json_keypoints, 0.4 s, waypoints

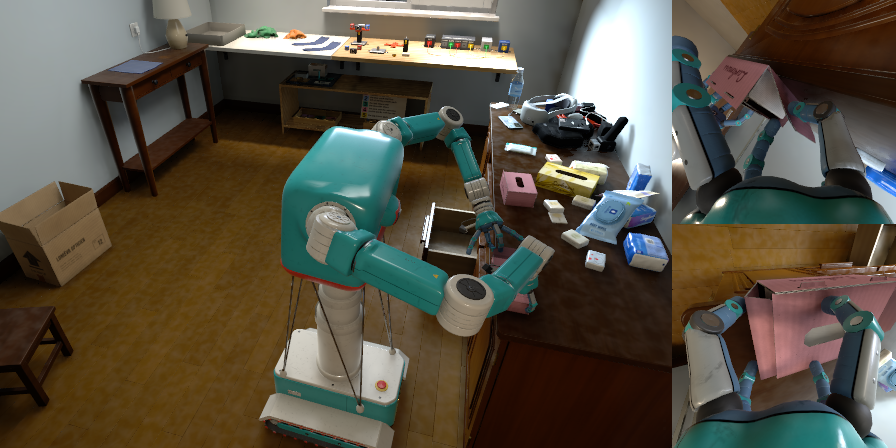R 509 -35 59, 0 37 -93, 70 67 26, 99, tips 0 -56 123, 57 0 123, 0 57 123, -56 0 123. L 468 162 50, 43 -72 -54, -20 51 -84, 17, tips 0 15 123, 94 0 110, 0 -15 123, -94 0 110. Base. Camera 299 -1031 924, -24 78 -58, 96 29 0
{"right": {"points": [509.0, -78.6, 170.9, 466.9, -74.4, 43.7, 550.5, 5.1, 74.7], "thumb": [0.0, -56.2, 123.2], "index": [56.7, 0.0, 122.7], "middle": [0.0, 56.6, 123.0], "ring": [-56.5, 0.0, 122.9]}, "left": {"points": [416.5, 249.0, 114.5, 464.5, 171.5, 34.3, 471.9, 152.9, 65.2], "thumb": [0.0, 15.1, 123.1], "index": [93.8, 0.0, 110.0], "middle": [0.0, -15.1, 123.2], "ring": [-94.1, 0.0, 109.9]}, "base": [0.0, 0.0, 0.000]}

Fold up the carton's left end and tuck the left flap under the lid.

{"right": {"points": [509.3, -77.2, 167.8, 466.7, -74.2, 41.0, 549.6, 5.0, 70.2], "thumb": [0.0, -55.9, 122.7], "index": [53.3, 0.0, 123.4], "middle": [0.0, 55.8, 123.6], "ring": [-55.8, 0.0, 122.9]}, "left": {"points": [449.7, 244.7, 138.5, 481.8, 156.9, 61.2, 487.4, 139.2, 92.0], "thumb": [0.0, 15.0, 123.1], "index": [93.2, 0.0, 110.4], "middle": [0.0, -15.4, 123.4], "ring": [-93.8, 0.0, 109.8]}}
